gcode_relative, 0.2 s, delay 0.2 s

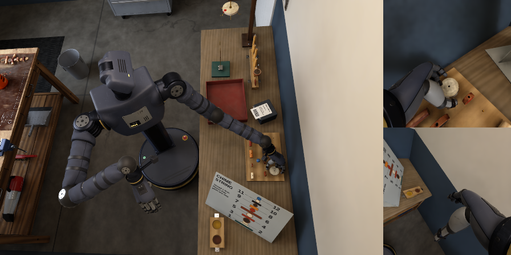R 497 -74 1263, 0 0 -100, 100 0 0, 96, tips 15 -12 123, 21 106 124, 4 106 125, -13 107 122, -28 104 102. L 579 568 813, 31 -29 -91, -69 -72 0, 46, tips 15 -5 124, 15 -89 126, 6 -44 75, -10 -40 66, -22 -39 60. Camera 783 125 2424, -39 7 -92, 43 90 -12

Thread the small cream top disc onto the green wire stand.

T2 G91 G1 X0.0 Y0.0 Z-0.6 A0.0 B0.0 C0.0 S44.6
T2 M100 (thumb) 0.1 -2.5 0.7
T2 M100 (index) 0.8 1.8 0.6
